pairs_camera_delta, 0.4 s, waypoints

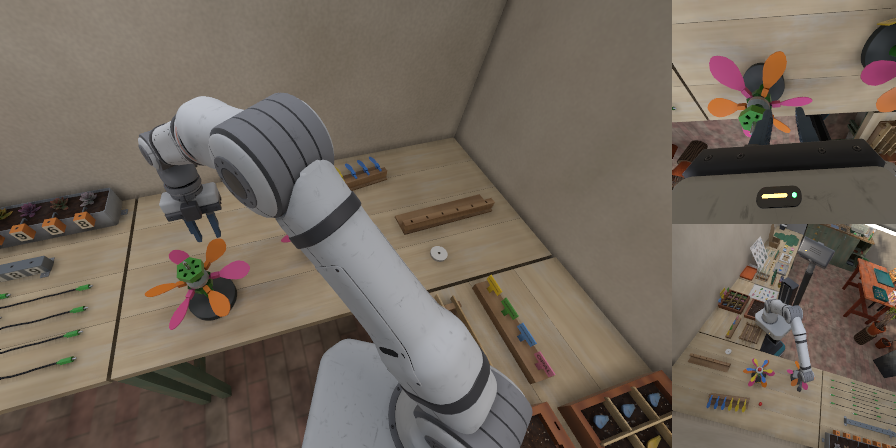R -304 23 698, 7 75 66, 95 -25 18, 32. Base. Head 11 53. Camera 801, 0 -60 -80

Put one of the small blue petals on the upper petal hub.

position x=+95 y=-101 z=+93 rotation rx=+6.1 ry=-2.3 rz=+0.1 grip=-7 | base forward=+0 left=+0 turn_left=+0.0
